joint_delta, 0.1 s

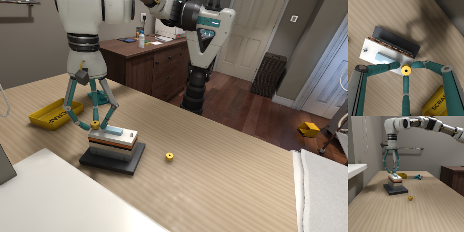R joints 118 19 -122 72 118 -75 127, 733 -135 893, 0 0 -100, 12 -99 0, 30, tips 0 -22 199, 19 10 199, -18 11 200. Torso joints 258. Base. Camera 1042 172 1214, -80 -22 -55, -35 93 14

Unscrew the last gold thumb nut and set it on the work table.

R520484458495539521789492t500505500i496498500m504497500 B500500500
